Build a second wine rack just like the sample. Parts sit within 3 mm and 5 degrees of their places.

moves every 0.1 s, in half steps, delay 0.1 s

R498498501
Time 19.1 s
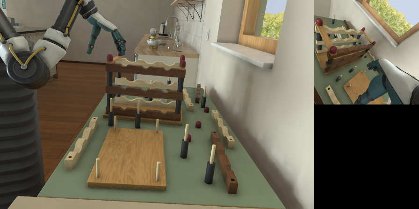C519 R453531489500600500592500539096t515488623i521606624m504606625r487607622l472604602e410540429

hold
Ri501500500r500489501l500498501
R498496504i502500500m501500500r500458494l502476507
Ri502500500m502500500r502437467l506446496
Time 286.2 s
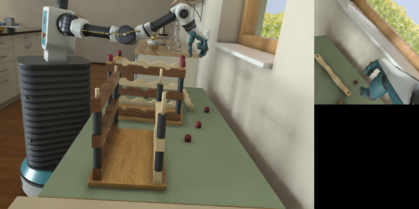C519 R553541582497600500596503527039t515520624i523574625m507574625r490540566l479539559e461523595

R511596566497516499500
R503598563499516498500
R495600559499516498500
R489600556501514497500
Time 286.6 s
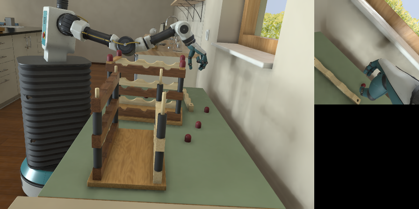C519 R556560595497600499599503517039t515520624i523574625m507574625r490540566l479539559e459538600

R485600553501514497500
R480596549501512497500
R479586543501512497500
R480572533501510497500
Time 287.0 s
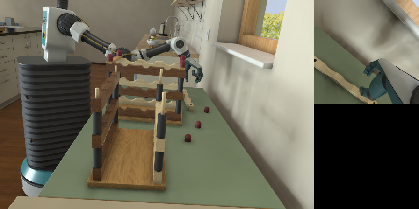C519 R554580605498600499600502507039t515520624i523574625m507574625r490540566l479539559e453553603

R484554524501506497500
R489534516501504497500
R492518510
hold
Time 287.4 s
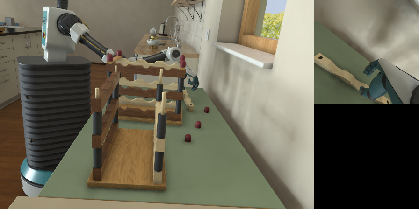C519 R551592610500600500600500502039t515520624i523574625m507574625r490540566l479539559e448562604

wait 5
R497494499
hold
hold
R498496501
hold
R498498501
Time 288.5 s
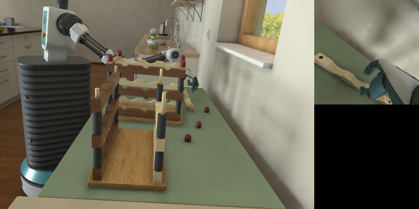C519 R551593610500600500600500502039t515520624i523574625m507574625r490540566l479539559e448562604

R497512499
R497530499
R496548500
R496554500
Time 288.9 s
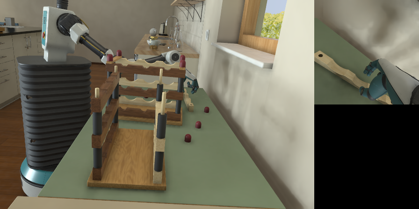C519 R551597610500600500600500502039t515520624i523574625m507574625r490540566l479539559e448563604

R496548500
R498536501
R498522501
R498512501
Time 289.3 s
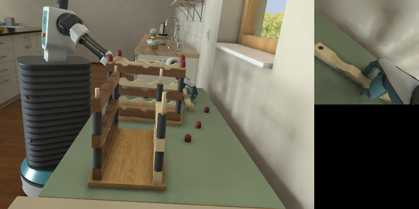C519 R551607610500600500600500502039t515520624i523574625m507574625r490540566l479539559e446565606

hold
R496498500
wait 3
Rt500505500i500495500m499495500
hold
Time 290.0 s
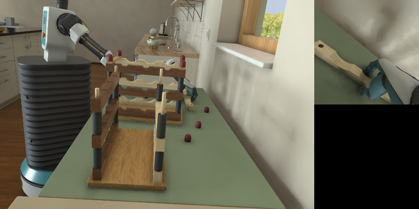C519 R551608610500600500600500502039t515520624i523574625m507574625r490540566l479539559e446565606

Ri500495500m500495500
Rt500504500i500495500m500495500
Ri500495500m500495500
Rt500504500i500495500m500495500
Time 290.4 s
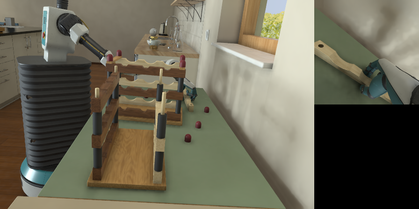C519 R551608610500600500600500502027t515525624i523567625m506568625r490540566l479539559e446565606

Rt500504500i500495500m500495500
Rt500499500i500499500m500494500
Rt501505499i500497499m500498499
Rt501513496i499495498m500496497r500500497l500500498
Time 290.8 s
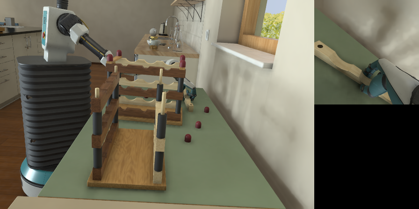C519 R551608610500600500600500502021t515527625i524563626m506563626r490540566l479539559e446565606

Rt502519494i499492497m500494496l501500497
Rt502517495r500500497
Ri499491497m499492497r500500497l501501498
Rt501516496l500500498
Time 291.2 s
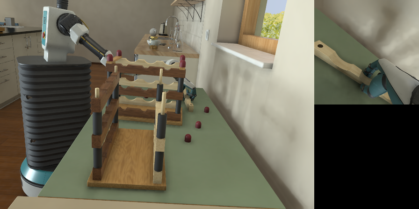C519 R551609610500600500600500502019t515529624i524563625m507563625r490540563l479539557e446565606

Rr500500497l500500498
hold
Rr500500497l500501498
Rr500498499
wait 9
R497476499
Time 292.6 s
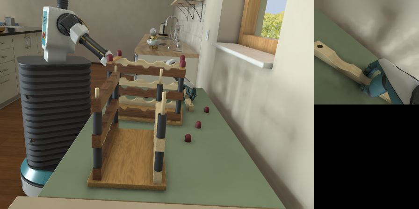C519 R551608610500600500600500502019t515529624i524562625m506563625r491538559l479541553e446565606

R499454498
R508426490500498500500
R515408482500496500500
R520398474500496500500
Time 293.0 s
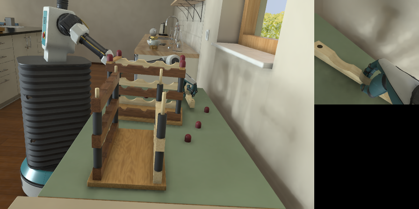C519 R552600609500600500600500503019t515529624i524562625m506563625r491538559l479541553e447563605

R520398472503496501500
R519406473503496501500
R513416476502496499500
R508434482502496499500
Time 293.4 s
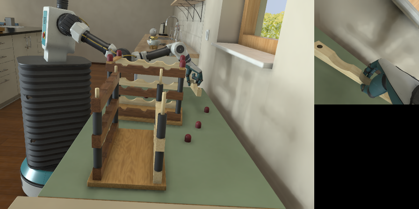C519 R557582604499600501600501505019t515529624i524562625m506563625r491538559l479541553e454553604

R503448486
R500468493
R498484497499500498500
hold
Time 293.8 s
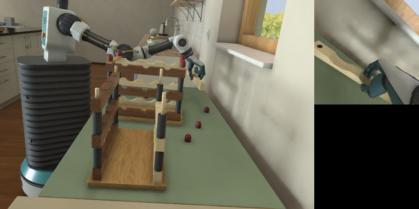C519 R558574601500600502600500507019t515529624i524562625m506563625r491538559l479541553e457547603

hold
hold
R496490500
R496480500e502480503
R496468500e500462504
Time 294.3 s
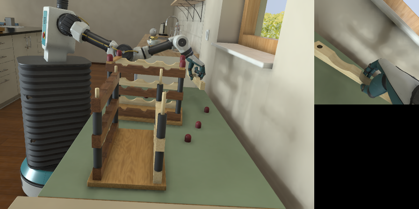C519 R558574601500600502600500507019t515529624i524562625m506563625r491538559l479541553e456547603

R496454500e499444505
R494446501e500434507
R497438502e501428509
R497440502e501430509
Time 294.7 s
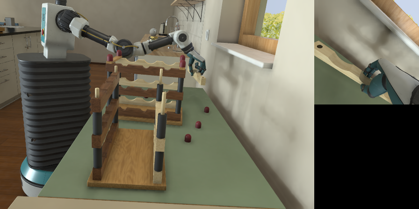C519 R558567601500600502600499507019t515529624i524562625m506563625r491538559l479541553e456539604

R497450502e499436505
R495454503e498440504
R496456500e498440504
R496456500e498440504
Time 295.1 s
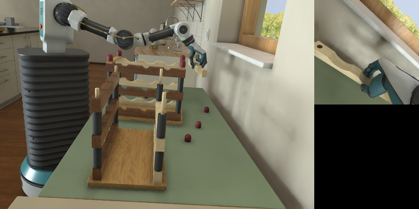C519 R558557601500600502600499507019t515529624i524562625m506563625r491538559l479541553e456527605

R496456500e498440504
R496456500e498438504
R496452500e499436503
R495456503e499438503
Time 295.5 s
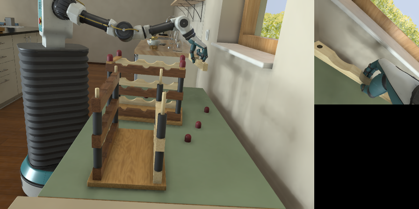C519 R558549601500600502600500507019t515529624i524562625m506563625r491538559l479541553e455516606

R495454503e499438503
R494454501e499438503
R496452500e499436503
R494454501e499436503
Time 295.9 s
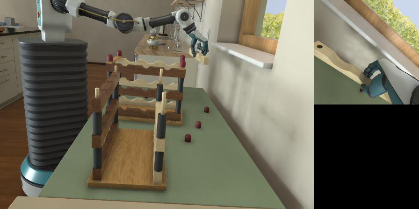C519 R558541601500600502600500507019t515528624i524562625m506563625r491538559l479541553e455505607

R494454501e499434503
R494448501e501430502
R494448501e501430502
R494452501e501432502
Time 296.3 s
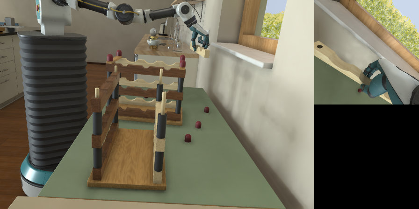C519 R558532601500600502600500507019t515528624i524562625m506563625r491538559l479541553e455494608

R494464501e501440502
R494476501
hold
hold
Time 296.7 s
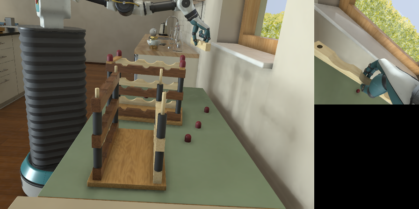C519 R558525601500600502600499507019t515529624i524562625m506563625r491538559l479541553e455483608

hold
hold
hold
hold
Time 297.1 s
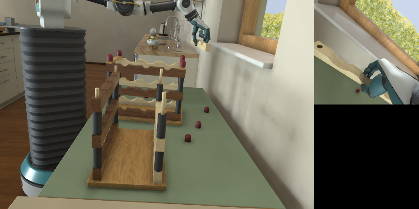C519 R558526601500600502600500507019t515528624i524562625m506563625r491538559l479541553e455484608

B499499500
R493492500 B498496498
B495492496
B492488494
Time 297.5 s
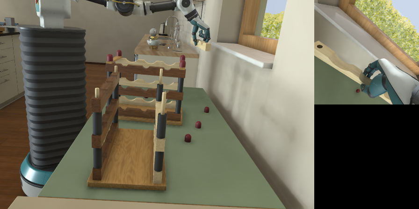C519 R558526601500600501600500507019t515528624i524562625m506563625r491538559l479541553e455484607

B490484492
B488480490
B485476488
B483473486
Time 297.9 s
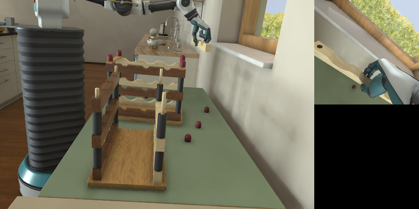C519 R557526587500600501600500504019t515528624i524562625m506563625r491538559l479541553e453484597

B482470485
B480468484
B479466483
B478465482
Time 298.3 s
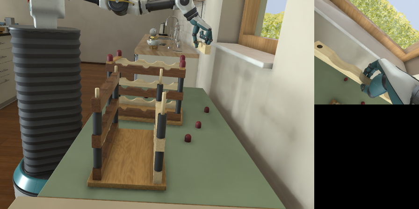C519 R554526564500600501600500500019t515528624i524562625m506563625r491538559l479541553e451484577

B477463481
B475462480
B476462481
B476462481
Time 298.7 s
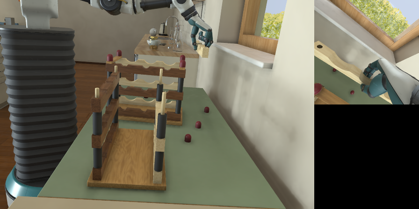C519 R548526534500600501600500494019t515528624i524562625m506563625r491538559l479541553e446484554

B476462481
B476463481
B478465482
B479466483
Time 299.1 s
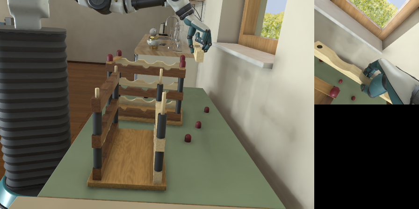C519 R540526504501600502599500489019t515528624i524562625m506563625r491538559l479541553e439484529

B480468484
B482471485
B484475487
B486478488
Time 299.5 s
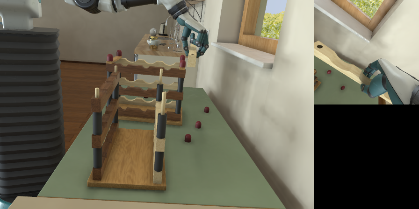C519 R532526478501600502599500484019t515528624i524562625m506563625r491538559l479541553e433484509

B488480490
B490484492
B492488494
B495492496
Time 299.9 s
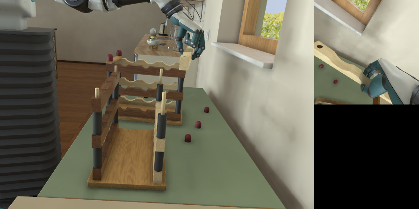C519 R526526463501600502598500481019t515528624i524562625m506563625r491538559l479541553e428484496

hold
hold
hold
hold
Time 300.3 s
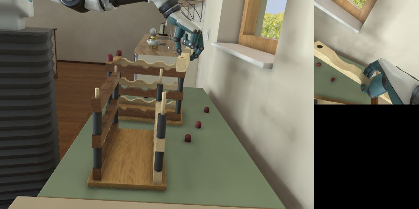C519 R525526459501600502598500480019t515528624i524562625m506563625r491538559l479541553e427484493

R493494500
hold
hold
hold
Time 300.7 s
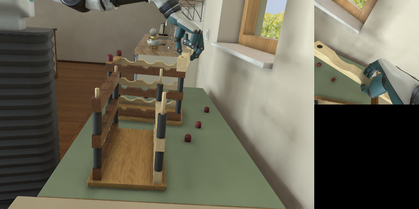C519 R525526459501600501598500480019t515528624i524562625m506563625r491538559l479541553e427484493

hold
R485498495500496500500
R474502483500492500500
R454508465500486500500
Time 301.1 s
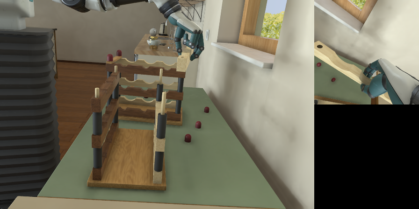C519 R525526459501600502598500481019t515529624i524562625m506563625r491538559l479541553e427484493

R439510457500482500500
R433510454498480501500
R434508460498482501500
R445506470497484499500
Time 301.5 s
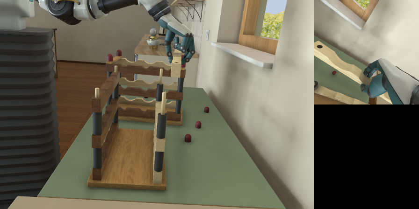C519 R515529451500600501600500491019t515528624i524562625m506563625r491538559l479541553e419495482

R456502480499488498500
R471498490500492500500
R480498493
hold
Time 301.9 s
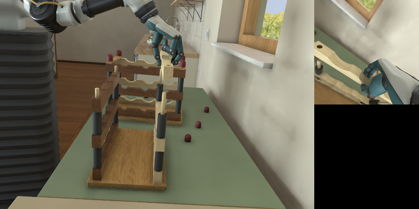C519 R507530446501600500600499500019t515528624i524562625m506563625r491538559l479541553e410501472

hold
hold
hold
hold
R497504502
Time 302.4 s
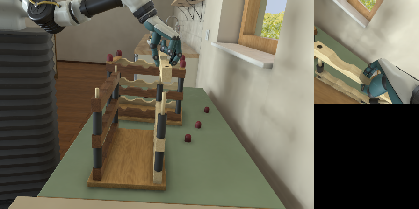C519 R506530445500600500600500501019t515528624i524562625m506563625r491538559l479541553e409501471

R497516502
R495526503
R495526503500502500500
R497518502
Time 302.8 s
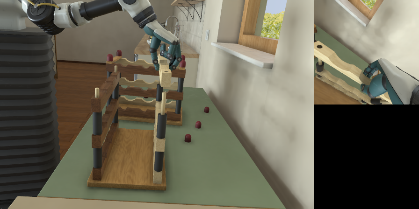C519 R506534445500600500600500500019t515528624i524562625m506563625r491538559l479541553e409502472

R497510502
R497508502
R495508503
R497508502
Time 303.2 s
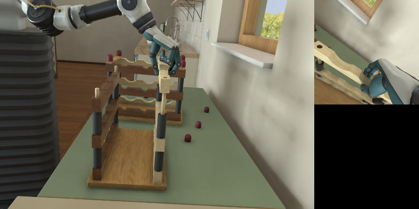C519 R506538445500600500600500500019t515528624i524562625m506563625r491538559l479541553e408503472

R497506502
hold
hold
hold
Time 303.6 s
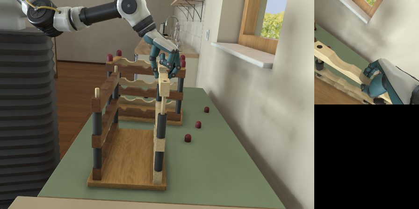C519 R506540445500600500600500500019t515528624i524562625m506563625r491538559l479541553e408504472

hold
hold
hold
R494494501
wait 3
R497504502
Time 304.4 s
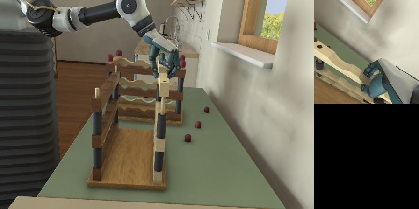C519 R506540445500600500600500500019t515528624i524562625m506563625r491538559l479541553e408504472

R498516504
R496530505
R497540502
R496542500
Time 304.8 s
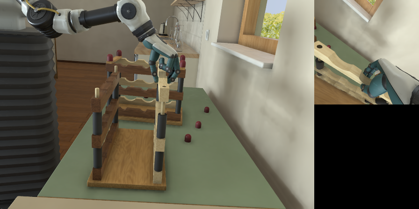C519 R506544445500600500600500500019t515528624i524562625m506563625r491538559l479541553e407505473

R497536502500500500500
R495524503
R495514503
R497506502
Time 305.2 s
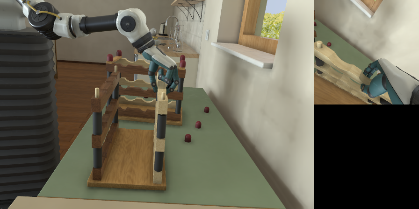C519 R506552445500600500600500500019t515528624i524562625m506563625r491538559l479541553e408506474

R497502502
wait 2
Rt501512497i499493498m500494498
R497496502t500504499i500498499m500498499
Rt500499500i500501500m500501500
Rt500497500i500503500m500503500
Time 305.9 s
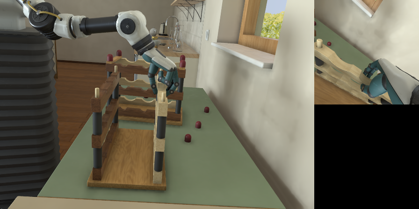C519 R506553445500600500600500500020t515528624i524563625m506563625r491538559l479541553e408507475

Rt500495500i500505500m500505500
Rt500491500i500510500m500510500r500500502l500499502
Rt500495500i500508500m500508500r500501505l500499504
hold
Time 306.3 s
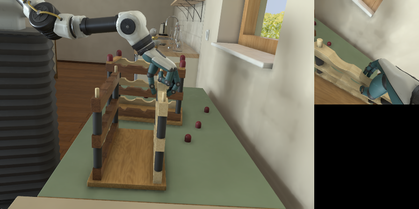C519 R506553445500600500600500500035t514521624i524571625m506571625r491538560l479540554e408506475

Rm500501500l500500503
Rr500500502
Rr500500502l500500502
Rr499501502l500499502
hold
R495490503
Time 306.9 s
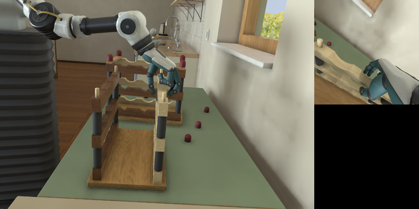C519 R506553445500600500600500500039t514520624i524574625m506574625r490539566l478539559e408507475

R495484503
R496472500
R495458503
R495436519500508500500
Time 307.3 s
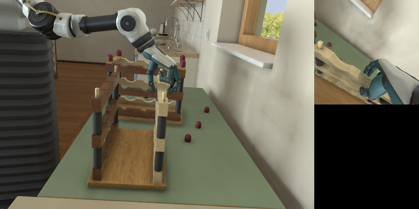C519 R506550445500600500600500499039t514520624i524574625m506574625r490540566l478539560e408506474

R493422539499518503500
R490414557499528503500
R485416569499532503500
R481426570499532503500
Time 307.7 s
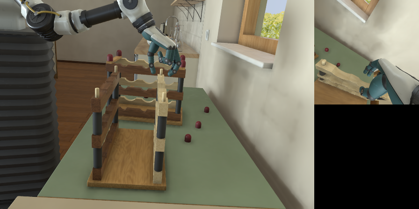C519 R505536453499600500599501487039t514520624i524574625m506574625r490540566l478539560e406508474

R480436561498530501500
R482448548500524500500
R485460534500516500500
R491476520500508500500
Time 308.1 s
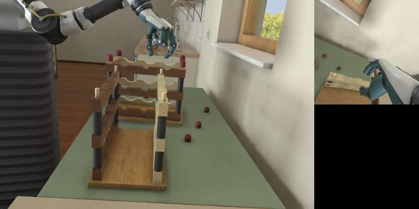C519 R502525464498600500595501468039t514520624i524574625m506574625r490540566l478539560e407511479

hold
hold
R497496502
hold
B500500502
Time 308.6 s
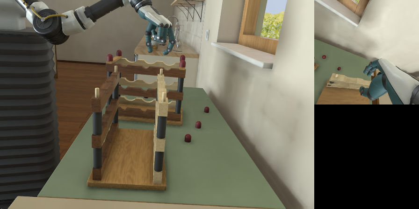C519 R501523465498600500594501466039t514520624i524574625m506574625r490540566l478539560e408511480

B500500508
B500500518
B500500528
B500501537
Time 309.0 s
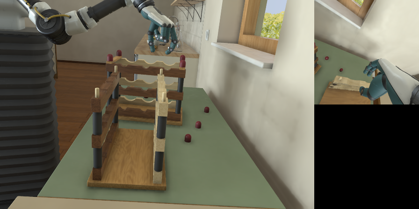C519 R504523471498600500595501470039t514520624i524574625m506574625r490540566l478539560e410511482

B500501545
B500501554
B500500561
B499500566
